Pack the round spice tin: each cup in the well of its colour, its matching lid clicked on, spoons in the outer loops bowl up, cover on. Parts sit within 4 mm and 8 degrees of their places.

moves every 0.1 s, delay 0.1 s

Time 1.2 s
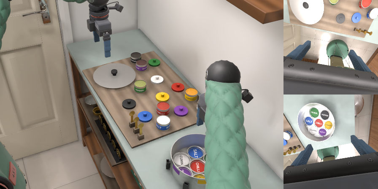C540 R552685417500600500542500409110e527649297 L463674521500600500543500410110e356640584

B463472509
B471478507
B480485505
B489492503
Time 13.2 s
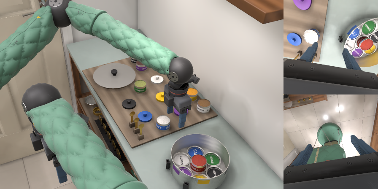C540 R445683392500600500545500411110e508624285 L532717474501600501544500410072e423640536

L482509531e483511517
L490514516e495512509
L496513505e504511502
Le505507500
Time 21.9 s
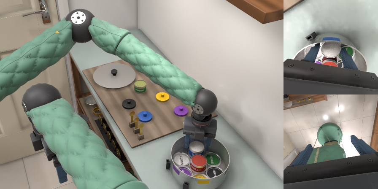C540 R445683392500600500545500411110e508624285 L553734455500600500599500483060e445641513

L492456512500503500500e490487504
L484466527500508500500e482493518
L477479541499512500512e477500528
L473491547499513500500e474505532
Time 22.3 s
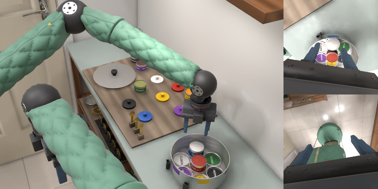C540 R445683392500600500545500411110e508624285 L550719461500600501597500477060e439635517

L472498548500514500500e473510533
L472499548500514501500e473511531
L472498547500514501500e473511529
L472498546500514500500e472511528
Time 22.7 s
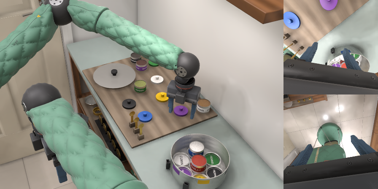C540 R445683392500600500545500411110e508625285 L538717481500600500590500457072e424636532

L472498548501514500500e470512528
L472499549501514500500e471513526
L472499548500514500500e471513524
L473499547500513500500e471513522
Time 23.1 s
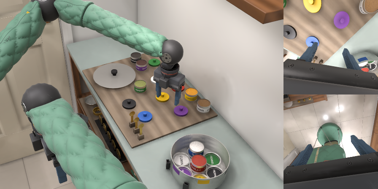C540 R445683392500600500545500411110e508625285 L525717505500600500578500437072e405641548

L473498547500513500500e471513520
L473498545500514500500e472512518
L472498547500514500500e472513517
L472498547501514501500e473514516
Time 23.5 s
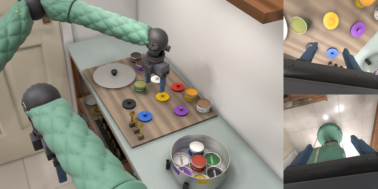C540 R445683392500600500545500411110e508625285 L515717523501600500565499424072e393644555

L474501544501513501500e476515514
L477505540500512500500e479515512
L482510530500509500500e486513508
L490513515500505500500
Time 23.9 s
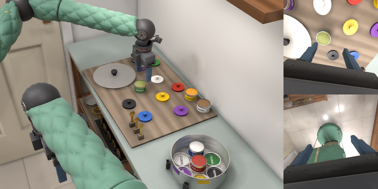C540 R445683393500600500545500411110e508625285 L503719542500600500548500412072e379649562

L496512504
L499505500
hold
hold
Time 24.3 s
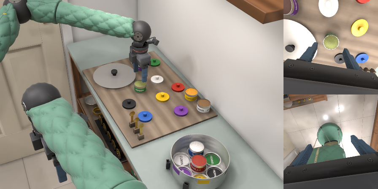C540 R445683393500600500545500411110e508625284 L501724547500600499544499410072e376652563

hold
hold
L500498498
L501498496
hold
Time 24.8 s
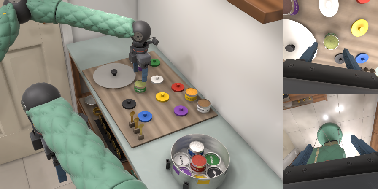C540 R445683393500600500545500411110e508625285 L501723547500600499544500410072e376652563

hold
hold
L499508499
L499519500501500500500
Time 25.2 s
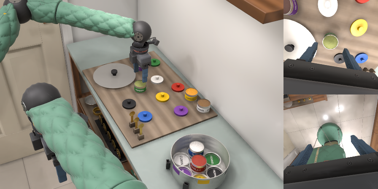C540 R445683393500600500545500411110e508625285 L501724546500600500544500410072e376652563

L500524500e510509500
L500522499
L500518499
L499513499
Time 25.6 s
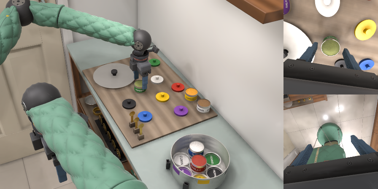C540 R445683393500600500545500411110e508625285 L501734546500600500544500410072e378655564

L499506499
hold
hold
L500498498500500500460
L500498498500500500460
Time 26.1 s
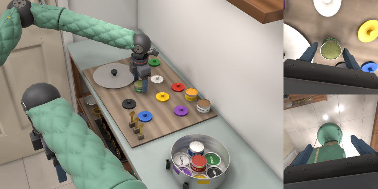C540 R445683393500600500545500411110e508625285 L501737546500600500544500410072e378657564

L500498499500500500460
L499498499500500500460
L499498499500500500490
L499498499500500500490
L500498499500500500490
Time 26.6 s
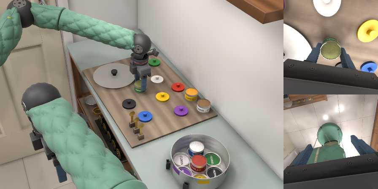C540 R445683393500600500545500411110e508625285 L501737546500600500544500410053e378657564

hold
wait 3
L499486499
L499473498e504492497
L501459496e505484494
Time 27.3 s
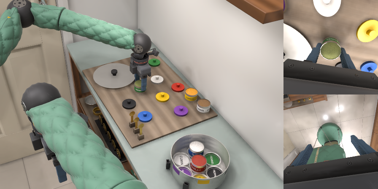C540 R445683393500600500545500411110e508625285 L501736546500600500544500410053e378657564

L505452491e509482492
L512454480e518482489
L519464468500501500500e528484486
L526477459500502500500e537488484
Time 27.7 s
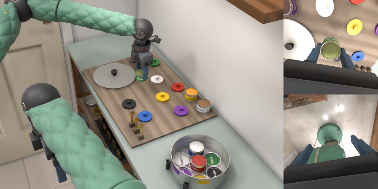C540 R445683392500600500545500411110e508625284 L504718542500600500545500410053e379649561

L529489455500502500500e542492482
L530496453500502500500e544496481
L529498453e544498480
L529498452500502499500e544498478
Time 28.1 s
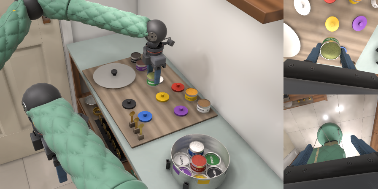C540 R445683392500600500545500411110e508625285 L516712524499600500542500409053e394643554

L529498453e542499477
L529499453500501500500e544500474
L530498452500502500500e545501472
L530498453e544502471
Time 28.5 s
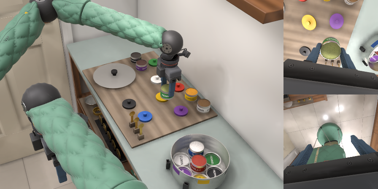C540 R445683392500600500545500411110e508625285 L529712504500600500540500408053e411641545

L529498454500502499500e542503470
L528499454e542505468
L528499453500502500500e542506465
L529498453e541507463
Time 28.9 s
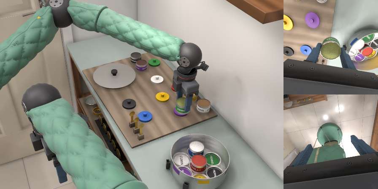C540 R445683392500600500545500411110e508625285 L543712483500600500537500407053e427640532

L530498453500501499500e540508462
L529498455500502499500e538509461
L527498456e537511460
L526502457e536514460
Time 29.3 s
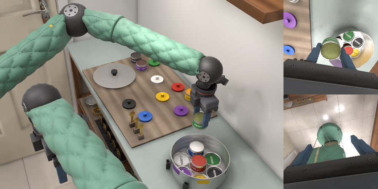C540 R445683392500600500545500411110e508625285 L557712463500600500535501406053e442641516

L523506464500501499500e531515464
L514512476e523516475
L504515491500501500500e513516489
L500509500
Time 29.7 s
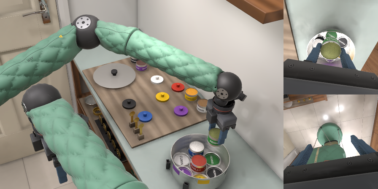C540 R445683392500600500545500411110e508624285 L567716447500600501534501406053e453645503

hold
hold
hold
L499498499
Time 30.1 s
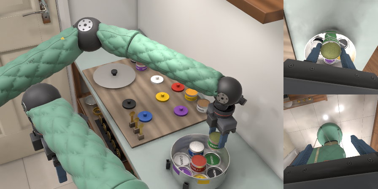C540 R445683392500600500545500411110e508624285 L567718447500600500533500406053e454646503

hold
L498498502
hold
L498498501
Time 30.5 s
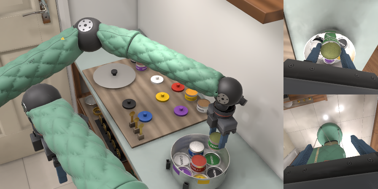C540 R445683392500600500545500411110e508624285 L567718447500600500533501406053e454646503

hold
hold
L498509500
L498522501
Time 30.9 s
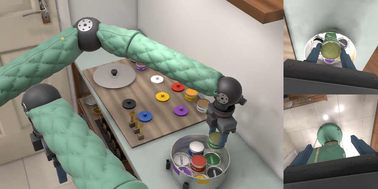C540 R445683392500600500545500411110e508624285 L567719447500600500533501406053e454646503

L499531501e508522499
L499533501e508521498
L499527500e507518497
L498519500
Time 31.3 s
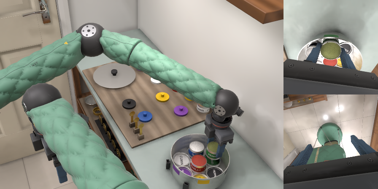C540 R445683392500600500545500411110e508624285 L567734447499600500533501406053e456653504

L498513500500500499500
L498510500
L499505500
hold
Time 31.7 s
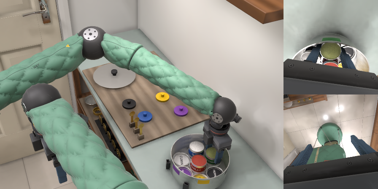C540 R445683392500600500545500411110e508624285 L567739447500600500533500406053e457655505

hold
hold
L498499500500500500510
L498499501500500500508
hold
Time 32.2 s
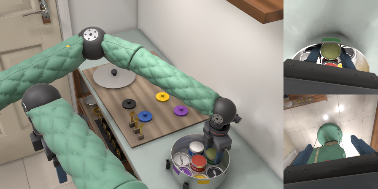C540 R445683392500600500545500411110e508624285 L567739447500600500533500406053e457656504

hold
L499492500
L499480500
L498466502e500490495
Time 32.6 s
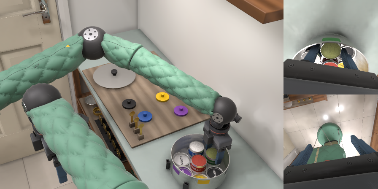C540 R445683392500600500545500411110e508624285 L567737447500600500533500406061e457656505

L497453504e497483495
L492454515500502500500e492485504
L484468532500504500500e485492519
L479482546499505500511e479498530
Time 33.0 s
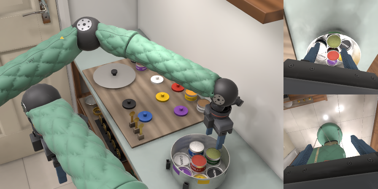C540 R445683392500600500545500411110e508624285 L565720451500600501531500405061e453647506

L477492552499506500500e477503533
L476497553500506500500e476506533
L475498552501506500500e476507532
L475498550500506500500e476508530
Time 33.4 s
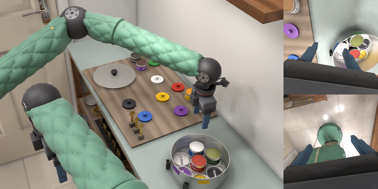C540 R445683392500600500545500411110e508624285 L555717474501600500523500403072e440645521

L476499551500506500500e476508528
L476499552500506501500e476509526
L476498553500506501500e475509525
L475499553500506500500e474510525
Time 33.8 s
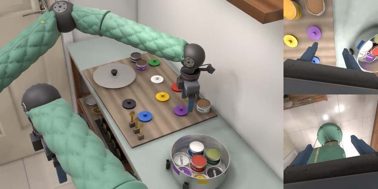C540 R445683392500600500545500411110e508624285 L545717496500600500514500401072e427646535

L476498551500506500500e475510522
L475498553500506500500e475510521
L475498552501506500500e476510519
L476498552501506500500e477511518
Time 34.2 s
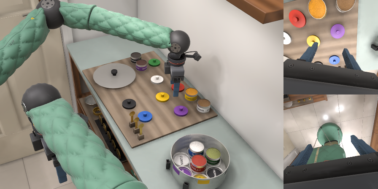C540 R445683392500600500545500411110e508625285 L534717519500600500504500400072e413648546

L477499551500506500500e478511516
L476499552500506500500e478511515
L476498551500506500500e481510513
L476498552500506500500e481510512
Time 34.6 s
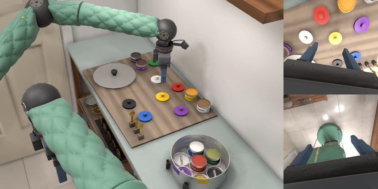C540 R445683392500600500545500411110e508625285 L524717542500600500495500400072e400651555

L476499551501505500500e482511511
L475499552501505500500e483511510
L476498551500506500500e485511509
L476498552500506500500e487511508
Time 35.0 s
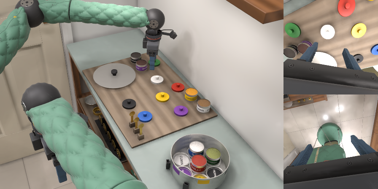C540 R445683393500600500545500411110e508625285 L514717564500600500487500401072e388655560

L477499549501506500500e490509506
L477498550501506500500e491509505
L477497550501506500500e492508504
L477499549500506500500e495510504
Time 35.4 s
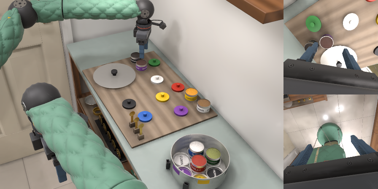C540 R445683393500600500545500411110e508625285 L504717587501600500477500403072e379658564

L479503545500505500500e499511503
L484509534501504500500e502511502
L490514518
L497512504
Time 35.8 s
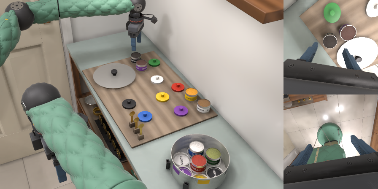C540 R445683393500600500545500411110e508625284 L496721605501600499471500404072e375661566

L499505499
hold
hold
hold
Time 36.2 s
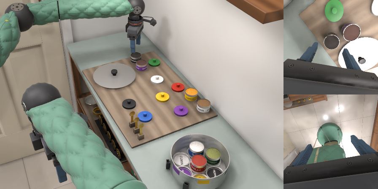C540 R445683393500600500545500411110e508625284 L495724605500600500471500404072e374663567

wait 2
L501498498
hold
L500497498
hold
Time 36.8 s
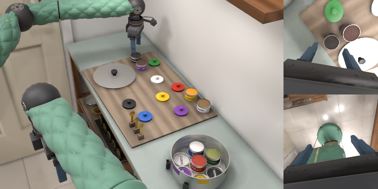C540 R445683393500600500545500411110e508625284 L496724605500600500471500404072e374663567

hold
L499508498500501501500
L499518497
L500523497500500500500
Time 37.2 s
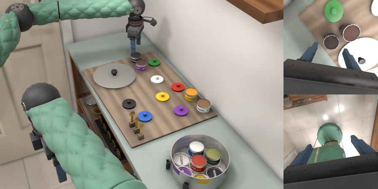C540 R445683393500600500545500411110e508625284 L496725605500600500470500405072e374664567

L500522498e509510500
L499518498e509506499
L499513498
L499507499
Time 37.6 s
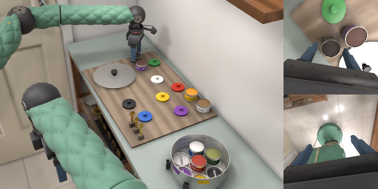C540 R445683393500600500545500411110e508625284 L496735604500600500470500405072e375667567

hold
hold
L499497498500500500460
L499497498500500500460
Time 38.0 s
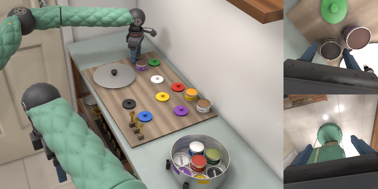C540 R445683393500600500545500411110e508625284 L496737604500600500470500405072e375668567

L499498499500500500460
L500498499500500500460
L500498499501500500490
L499498499501500500490
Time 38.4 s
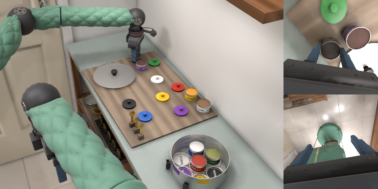C540 R445683393500600500545500411110e508625284 L496737604500600500470500405052e375668567

L499498499500500500490
hold
hold
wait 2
L500487499
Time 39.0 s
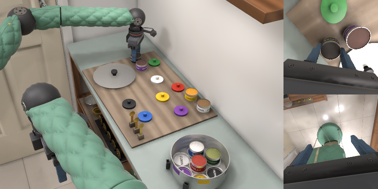C540 R445683393500600500545500411110e508625284 L496737604500600500470500405052e375668567

L500474498
L500459496
L501452493e509483494
L506452481500501500500
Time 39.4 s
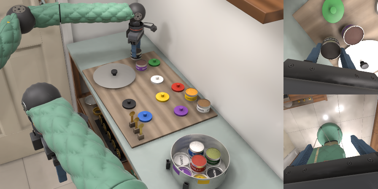C540 R445683393500600500545500411110e508625284 L496728604500600500470500405052e374665567

L512461468500502500500
L517476458500503500500
L520488451500504500500e520493493
L520497448500504500500e521495493
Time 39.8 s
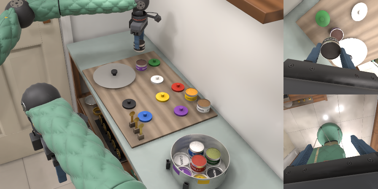C540 R445683392500600500545500411110e508625284 L501712592500600500467500405052e377658565

L519498449500503500500e522497493
L519498449500503500500e524497492
L520497448500504500500e527496490
L520498448500504500500e528496489
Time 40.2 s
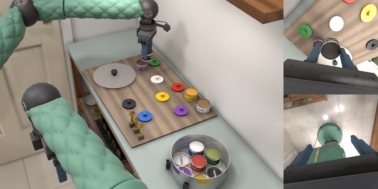C540 R445683393500600500545500411110e508625285 L510712570500600500462500407052e383655562

L520498447499503500500e529496488
L520497449499503500500e530498488
L520498449500504500500e531500487
L520499449500504500500e532498485
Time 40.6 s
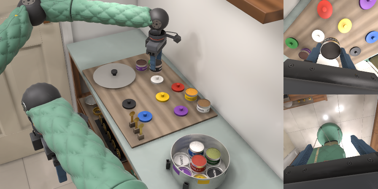C540 R445683393500600500545500411110e508625285 L519712548500600500458500409052e393652558

L520499447500503500500e533497483
L520497448500503500500e533498482
L519498449500503500500e533500482
L520498448500504499500e535500480
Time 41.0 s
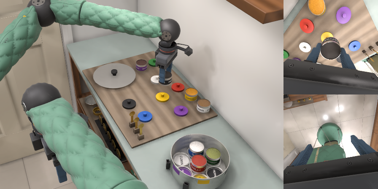C540 R445683392500600500545500411110e508625285 L528712526499600500453500412052e404649552

L519498450500504499500e534500479
L519498449499504500500e536500476
L520498449499503500500e537500474
L520498448500503500500e536501473
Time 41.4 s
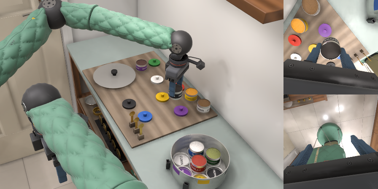C540 R445683392500600500545500411110e508625285 L537712504500600500448500415052e417647543

L519498450500503500500e535503473
L519498450500504499500e535503471
L519499451500504499500e535504469
L519498450500503500500e535505467
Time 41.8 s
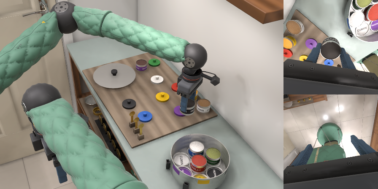C540 R445683392500600500545500411110e508624285 L546712481500600500444500417052e431646532

L520498449500503500500e535506465
L519498450500504499500e534506464
L519498450499504499500e533506462
L519498451499503500500e532509461
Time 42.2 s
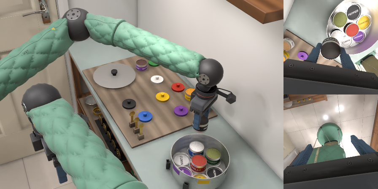C540 R445683392500600500545500411110e508624285 L556712459500600501439500421052e444646518

L518499451500503500500e531510459
L517502454500503499500e529510460
L514506461500503499500e525512465
L508512475
